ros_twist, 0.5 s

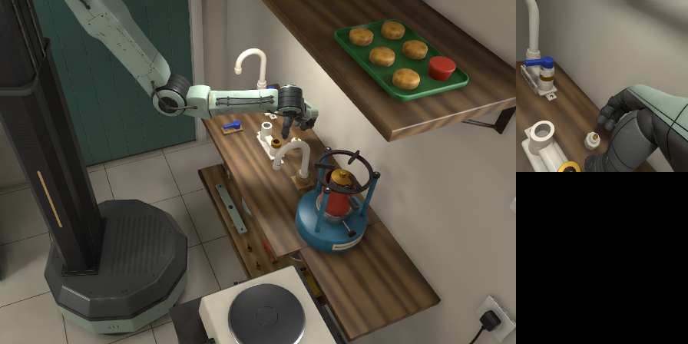R 679 16 857, -11 13 -98, 74 67 0, 56, tips 20 18 149, 31 93 150, 8 93 150, -14 49 79. Base. Camera 396 -1163 1899, 10 68 -72, 99 -9 5

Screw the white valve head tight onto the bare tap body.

twist: {linear: {x: 0.044, y: 0.029, z: -0.043}, angular: {x: -0.19, y: -0.24, z: 0.65}}
gripper: {position: 0.051}
thumb: {thumb_x: 0.001, thumb_y: 0.005, thumb_z: 0.000}
index: {index_x: 0.000, index_y: -0.003, index_z: 0.000}
middle: {middle_x: 0.000, middle_y: -0.002, middle_z: 0.000}
ring: {ring_x: 0.000, ring_y: 0.000, ring_z: 0.000}
cmd_vel: {linear: {x: 0.000, y: 0.000}, angular: {z: 0.000}}
